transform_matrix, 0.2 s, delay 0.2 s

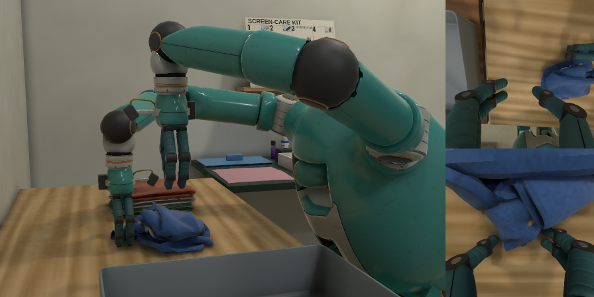R 578 -59 18, 0 0 -100, -1 100 0, 70, tips 0 -44 145, 12 43 147, -12 43 147. L 509 155 182, 0 0 -100, 0 -100 0, 40, tips 0 29 145, 12 -28 147, -12 -28 147. Base. Camera 686 1007 357, -30 -94 -14, -95 30 0
right matrix: -1.000 -0.005 -0.004 0.578 -0.005 1.000 0.004 -0.059 0.004 0.004 -1.000 0.018; gripper: 0.070; thumb: 0.000 -0.044 0.145; index: 0.012 0.043 0.147; middle: -0.012 0.043 0.147
left matrix: 1.000 0.001 0.001 0.509 0.001 -1.000 -0.003 0.155 0.001 0.003 -1.000 0.182; gripper: 0.040; thumb: 0.000 0.029 0.145; index: 0.012 -0.028 0.147; middle: -0.012 -0.028 0.147
base: 0.000 0.000 0.000

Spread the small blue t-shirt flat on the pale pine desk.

right matrix: -1.000 -0.004 -0.004 0.576 -0.004 1.000 0.004 -0.058 0.004 0.004 -1.000 0.016; gripper: 0.055; thumb: 0.000 -0.036 0.145; index: 0.012 0.035 0.147; middle: -0.012 0.035 0.147
left matrix: 1.000 0.001 0.001 0.508 0.001 -1.000 -0.003 0.155 0.001 0.003 -1.000 0.182
